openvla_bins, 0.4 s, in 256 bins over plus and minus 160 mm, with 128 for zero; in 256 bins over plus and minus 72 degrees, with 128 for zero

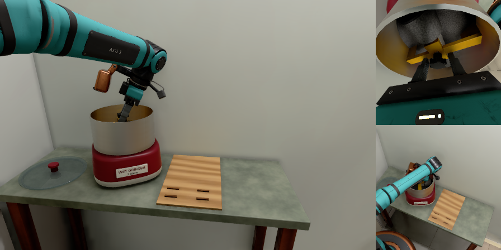R -223 -29 777, -47 83 29, 18 41 -89, 50. Camera 460, 1 -93 -35

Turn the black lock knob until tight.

128 128 128 139 87 86 115
